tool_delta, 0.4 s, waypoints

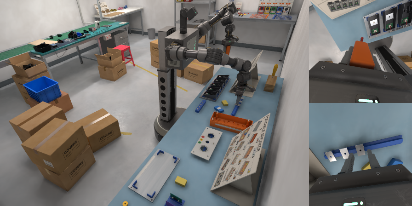R 594 878 1225, 0 100 0, -55 -1 -84, 40. L 636 687 1755, 0 100 0, -91 0 -42, 42. Base. Camera 931, -3 57 82, 100 6 0

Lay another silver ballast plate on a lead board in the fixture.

R503500524500500501500 L500499498500500499490 B500500500
